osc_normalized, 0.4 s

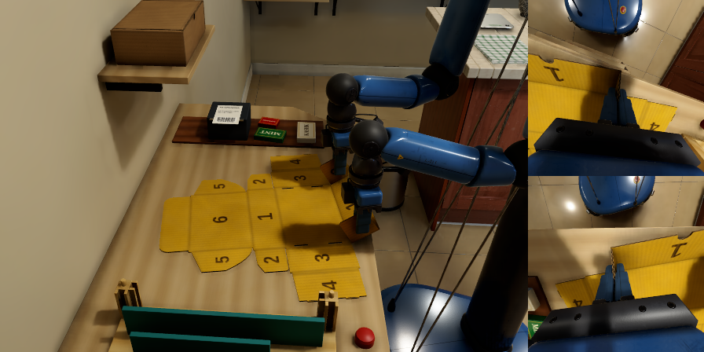R 425 -89 53, -5 1 -100, 6 100 1, 6. L 438 136 53, -5 0 -100, 5 100 0, 6. Base. Camera 771 907 755, -12 -81 -57, -99 15 0

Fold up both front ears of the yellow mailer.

[0.000, 0.001, 0.006, 0.006, 0.018, 0.004, 0.61, 0.003, 0.000, 0.000, 0.003, 0.015, 0.001, 0.61, 0.000, 0.000, 0.000]
